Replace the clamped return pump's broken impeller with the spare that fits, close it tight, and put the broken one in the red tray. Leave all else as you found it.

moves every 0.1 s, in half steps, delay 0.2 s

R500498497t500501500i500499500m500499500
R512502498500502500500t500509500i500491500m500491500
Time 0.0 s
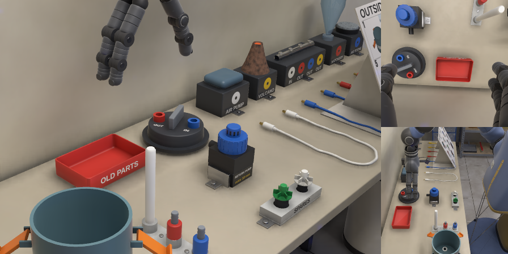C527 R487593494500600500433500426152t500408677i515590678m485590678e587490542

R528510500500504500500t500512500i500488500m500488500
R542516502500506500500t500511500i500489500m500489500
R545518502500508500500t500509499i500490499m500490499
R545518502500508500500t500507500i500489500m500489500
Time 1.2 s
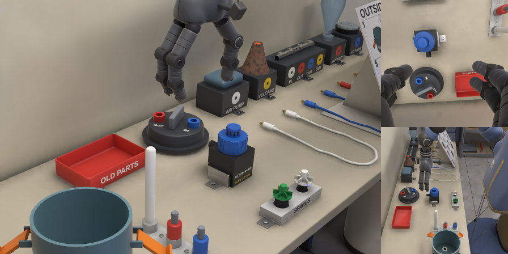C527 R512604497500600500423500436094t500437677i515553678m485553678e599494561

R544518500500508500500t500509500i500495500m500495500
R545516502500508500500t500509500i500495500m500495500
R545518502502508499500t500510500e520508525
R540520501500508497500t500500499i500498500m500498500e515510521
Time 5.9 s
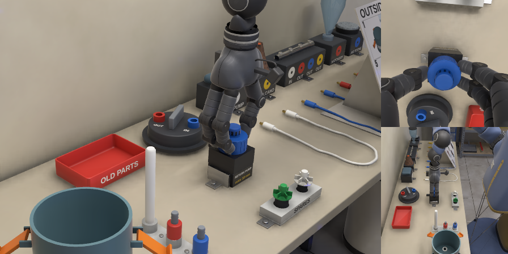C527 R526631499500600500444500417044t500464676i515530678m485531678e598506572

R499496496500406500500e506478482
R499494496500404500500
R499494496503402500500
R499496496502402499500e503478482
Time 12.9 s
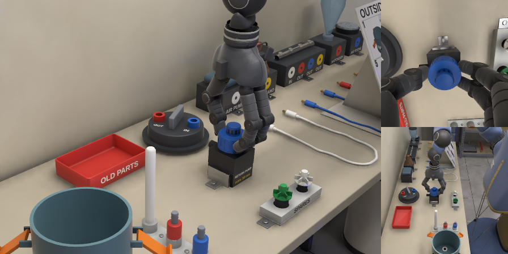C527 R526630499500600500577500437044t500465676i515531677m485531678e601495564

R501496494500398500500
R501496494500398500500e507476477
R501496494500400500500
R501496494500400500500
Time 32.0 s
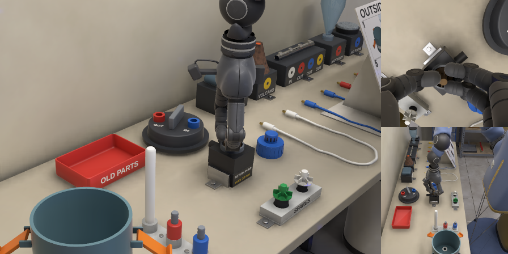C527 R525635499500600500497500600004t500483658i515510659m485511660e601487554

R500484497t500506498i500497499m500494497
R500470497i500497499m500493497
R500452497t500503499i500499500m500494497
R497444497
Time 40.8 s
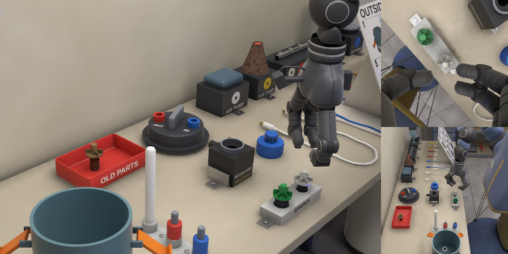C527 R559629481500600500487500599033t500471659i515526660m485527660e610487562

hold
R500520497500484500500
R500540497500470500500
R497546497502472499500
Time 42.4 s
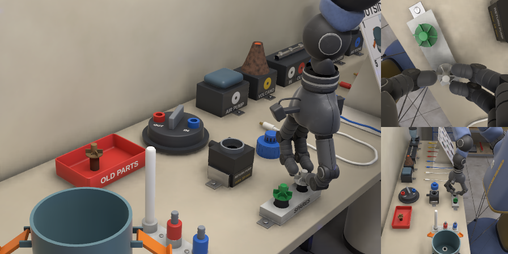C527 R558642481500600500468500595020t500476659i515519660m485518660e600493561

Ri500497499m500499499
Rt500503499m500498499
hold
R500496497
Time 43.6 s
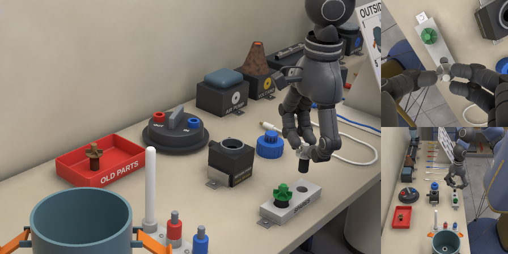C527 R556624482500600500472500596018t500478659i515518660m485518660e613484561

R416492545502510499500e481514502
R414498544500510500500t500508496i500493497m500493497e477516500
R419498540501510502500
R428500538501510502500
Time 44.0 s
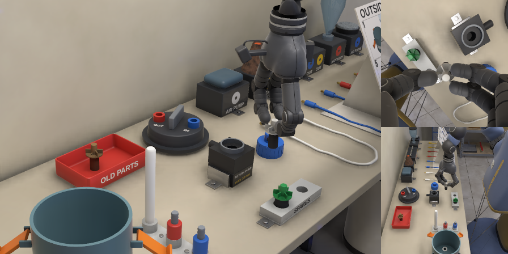C527 R539621491501600499480501598017t500478659i515518660m485518660e611486561

R446506528501508502500
R465514518
R485510504501502502500
hold
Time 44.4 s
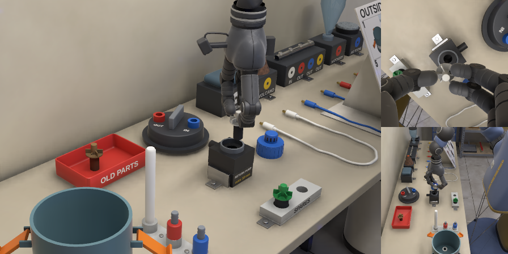C527 R527622498501600499486501599017t500478659i515518660m485518660e606489562

R500498497
R500498497501500502500
R500500497
R499504496
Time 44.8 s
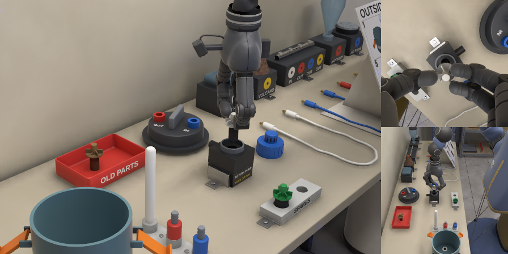C527 R527623498500600500486500599017t500478659i515518660m485518660e605490562

R499506496
R499508496
R500508497
R500510497
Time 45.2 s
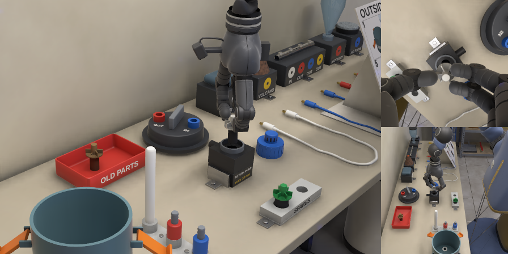C527 R526625498500600500486500599017t500478659i515518660m485518660e604490562

R500510497
R500510497
R500508497
R500508497
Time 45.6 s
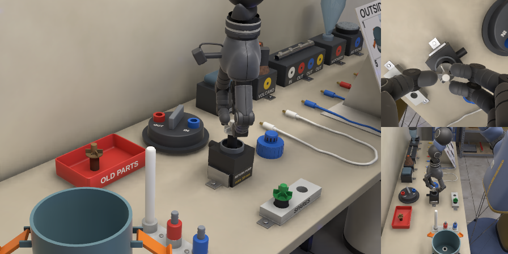C527 R527627498500600500486500599017t500478659i515518660m485518660e603492562

R500510497
R502510499
R502508499
R500508497e493502498
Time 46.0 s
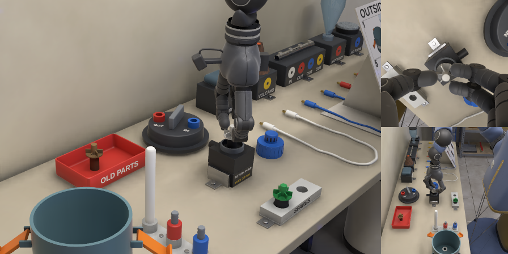C527 R527630498500600500486500599017t500478659i515518660m485518660e602493563

R500510497
R500510497
R500510497
R500508497
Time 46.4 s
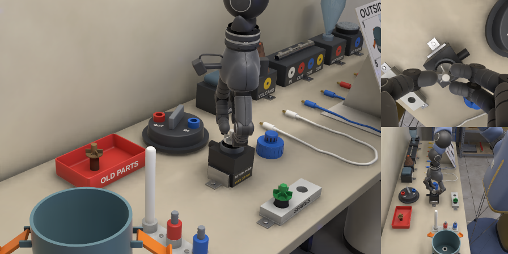C527 R527632498500600500486500599017t500478659i515518660m485518660e600494562

R502508499
R502510499
R500510497
R500510497
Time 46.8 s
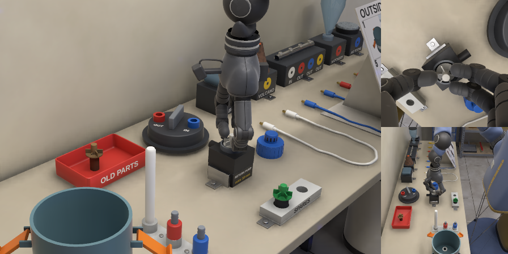C527 R527634498500600500486500599017t500478659i515518660m485518660e599495563

R500498497
hold
hold
hold
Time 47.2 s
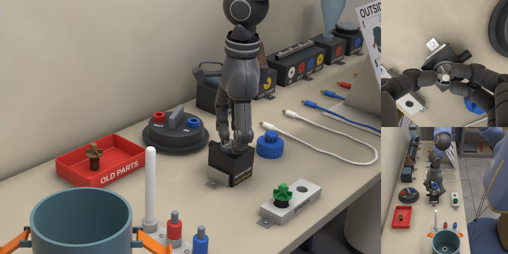C527 R527635498500600500486500599017t500478659i515518660m485518660e599496563

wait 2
Ri500493496m500494497
Rt500504498i500497498m500497499
Rt500499500i500501500m500501500
Rt500498500i500502500m500502500
Rt500497500i500503500m500503500
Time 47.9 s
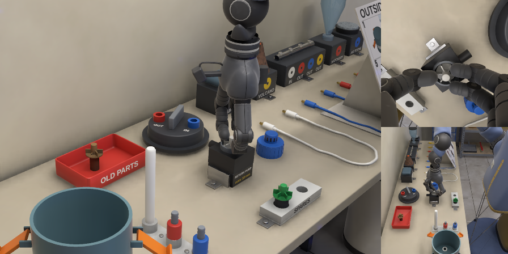C527 R527635498500600500486500599017t500478659i515518660m485518660e599495563

Rt500493500i500508500m500508500
Rt500495500m500506500
Ri500505500
R500494497
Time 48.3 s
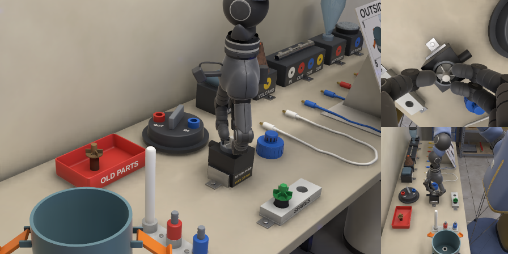C527 R527635498500600500486500599027t500474659i515523660m485523660e599495563

R500478497
R500462497t500501500
R500446500
R498440501
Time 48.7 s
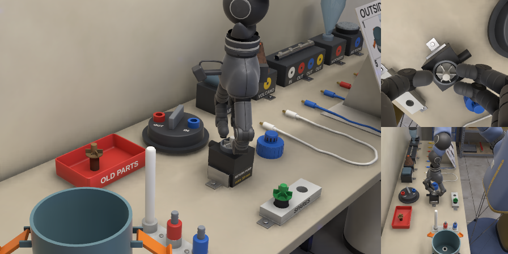C527 R527632498500600500486500599031t500472659i515526660m485525660e601493563

R498446501
R498462501
R499478498
hold
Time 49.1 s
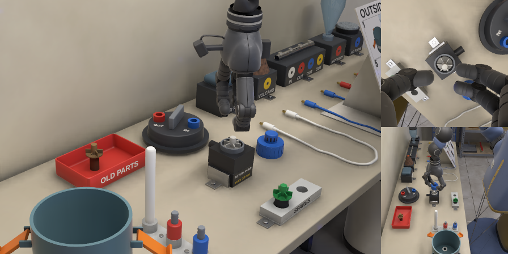C527 R527621499500600500487500599030t500473659i515526660m485525660e607489562

hold
hold
Rt500497503i500503503m500504503
Rt500483513i500518513m500518513
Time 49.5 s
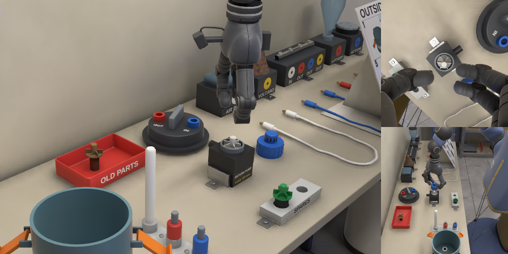C527 R527620499500600500486500599031t500473659i515526660m485526661e607488562

Rt500460520i500542519m500542519
Rt500445515i500554515m500554515
Ri500546505m500546505
hold
Rt500488497i500511498m500511498
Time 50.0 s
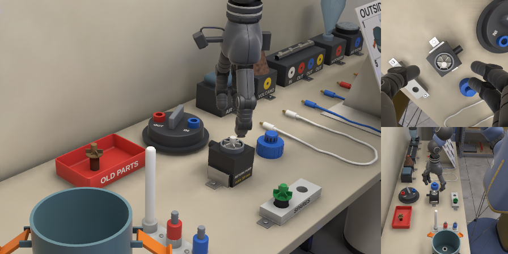C527 R527620499500600500486500599123t500427680i515572681m485572681e607488562

hold
hold
R503498500t500499500
R513498513t500509500i500491500m500491500e513496507
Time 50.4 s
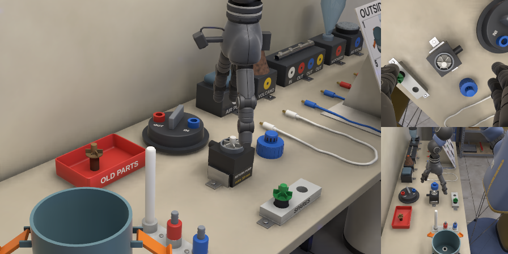C527 R527620499500600500486500599152t500409677i515590678m485590678e607488562

R525498524t500512500i500488500m500488500
R532498533t500511499i500489499
R535498536t500508499i500490499m500490499
R535498536t500507500i500489500m500490500
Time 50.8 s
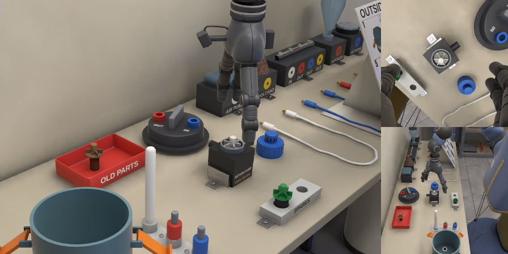C527 R530620503500600500486500599139t500418677i515580679m485580679e612487565

R533498535t500506500i500488500m500489500
R533498535t500506500i500488500m500489500
R533498535t500507500i500488500m500489500e540500521
R535500536t500507500i500488500m500489500
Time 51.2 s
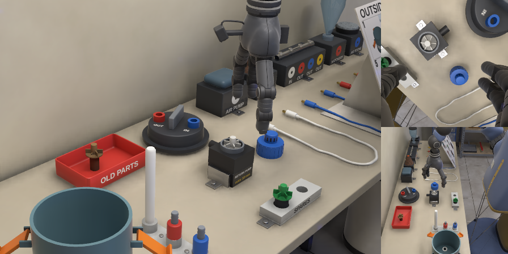C527 R538620511500600500486500599119t500427677i515567678m485569679e621488572

R535504534t500508500i500488500m500489500
R531516532t500508500i500488500m500489500
R525528528t500509500i500488500m500489500
R518538519t500509500i500490500m500488500
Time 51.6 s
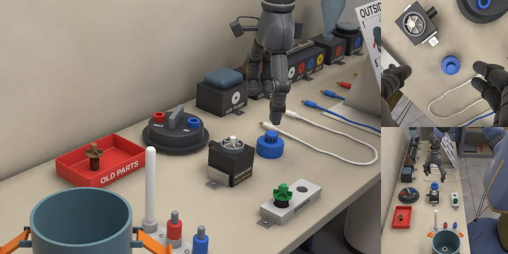C527 R545621519500600500486500599097t500435677i515553678m485555678e629489577

R510542510t500509500i500495500m500495500e489520514
R507542502t500509500i500496500m500495500
R503536497t500511500i500498500m500497500
R500520497t500501500m500498500
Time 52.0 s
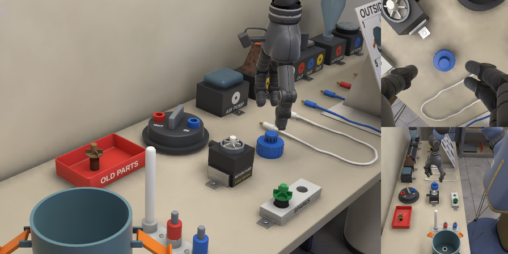C527 R548629523500600500486500599075t500446677i515543678m485545678e628493580

Rt500504499i500495499m500494499
Rt500505500i500499500m500498500
R500498497t500506499i500497499m500497499
R500502497t500503500i500502500m500501500
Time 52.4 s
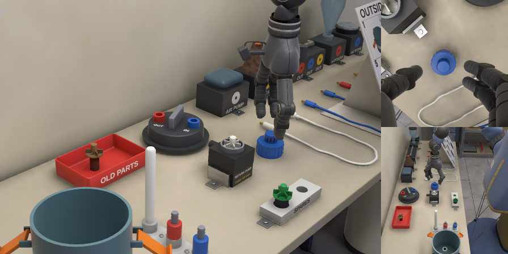C527 R548633523500600500486500599066t500452676i515540678m485541678e626495581

R500518497t500502500
R499536496
R499548496
R500546497t500504500i500496500m500496500
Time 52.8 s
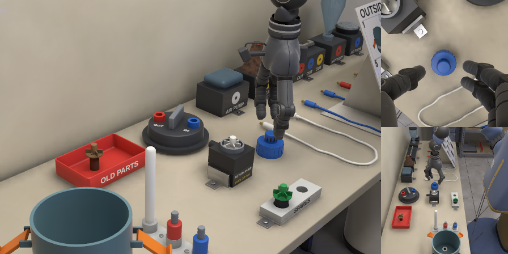C527 R548636523500600500486500599061t500457676i515540678m485540678e624497582

R502536499t500505500m500495500e481520505
R500524497t500505500e486512501
R500512497t500505500i500496500m500495500e493510503
Rt500505500i500496500m500495500e498508504
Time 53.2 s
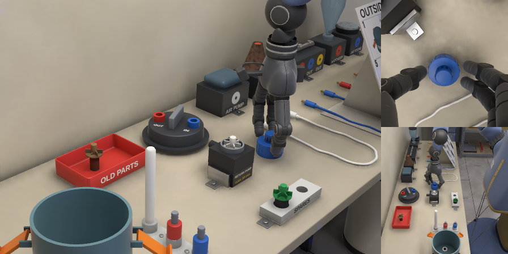C527 R548646523500600500486500599054t500461676i515538678m485537678e619501583

Rt500505500i500496500m500495500
Rt500499500i500501500m500500501
Rt500511497i500493499m500492498
Rt500522493i500484496m500483495
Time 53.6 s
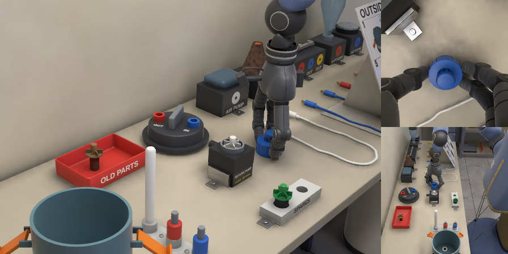C527 R548647523500600500486500599048t500464677i515535678m485534678e619502583

Rt500531488i500477493m500476492
Rt500529490
Rt500529490i500477494m500476493
hold
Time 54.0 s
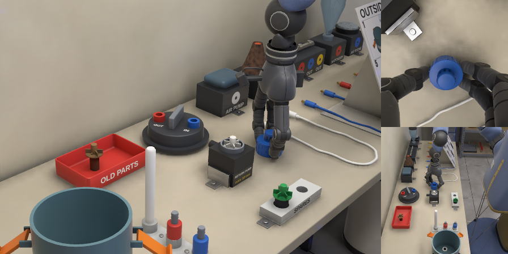C527 R548647523500600500486500599044t500467676i515534677m485533678e619502583

R500494497
R500472497
R500444497
R501420494
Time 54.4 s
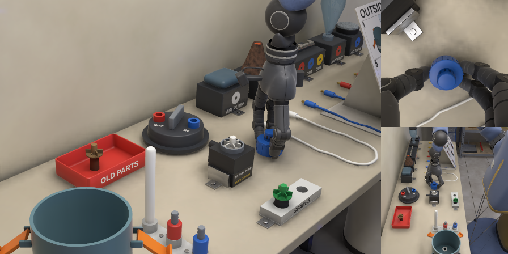C527 R548645523500600500486500599044t500467676i515534678m485533678e620501583

R494408489e538454477
R477414472
R458432452
R444464437
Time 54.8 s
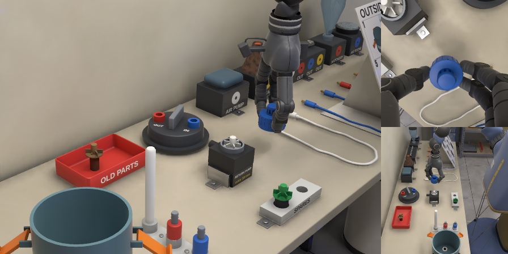C527 R546627521499600500486500599044t500467676i515534678m485533678e627491578

R435486429e429492450
R435496426
R441498430
R454506447
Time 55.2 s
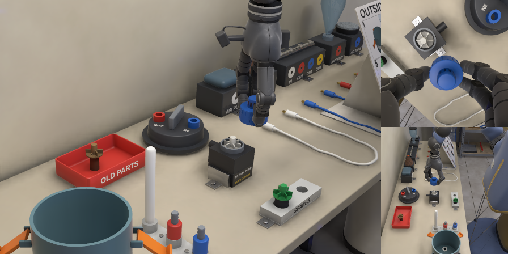C527 R533622507501600500486500599044t500467676i515534678m485533678e613488567

R472512466
R487508484
R498502494
hold
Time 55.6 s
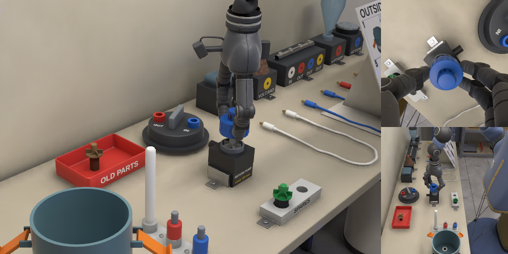C527 R526624499501600500487500599044t500467676i515534678m485533678e604490562

hold
R500500497
R501502494
R501506492
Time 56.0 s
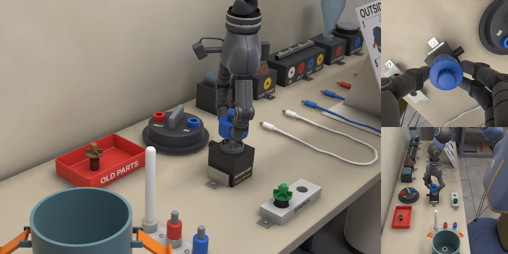C527 R526624499500600500486500599044t500467676i515534678m485533678e604490562

R499508493
R499508496
R499508496
R500508497
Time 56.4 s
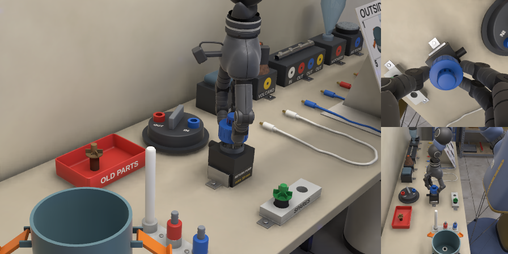C527 R526626498500600500486500599044t500467676i515534678m485533678e603491562

R500510497
R500510497
R500508497
R500508497
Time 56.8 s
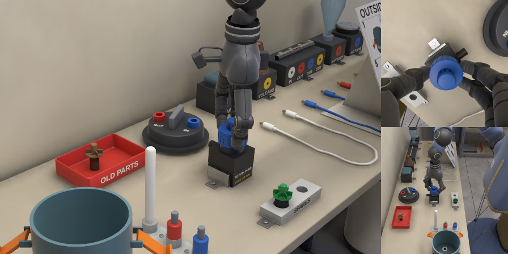C527 R526629498500600500486500599044t500467676i515534678m485533678e602493563

R500508497
R500498497
hold
hold
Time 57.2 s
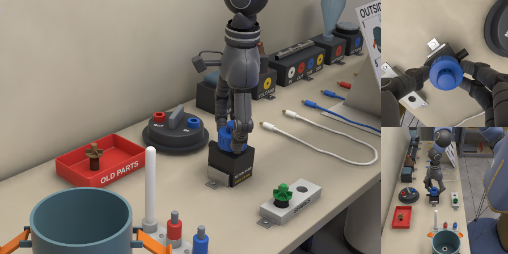C527 R527630498500600500486500599044t500467676i515534678m485533678e601493563

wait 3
R500498497500502500500
R500498497500516500500
R499498498500532500500
R499498498497552500500
